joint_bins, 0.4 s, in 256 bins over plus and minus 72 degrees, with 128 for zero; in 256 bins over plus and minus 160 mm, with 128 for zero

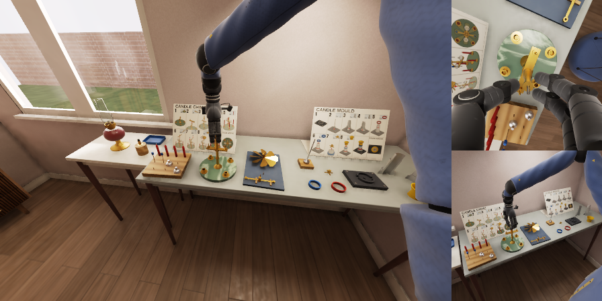R joints 139 9 -142 98 -43 43 -4, 789 -42 1007, 0 -1 -100, -100 2 0, 21, tips 0 -23 176, 15 21 178, -15 20 178. Torso joints 540. Base. Head -7 34. Camera 144 -14 1374, 82 -10 -57, -12 -99 0

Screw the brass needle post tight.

133 124 120 131 141 129 59 36 128 128 128 128 128 128 128 128 128 128 128 128 128 128 128
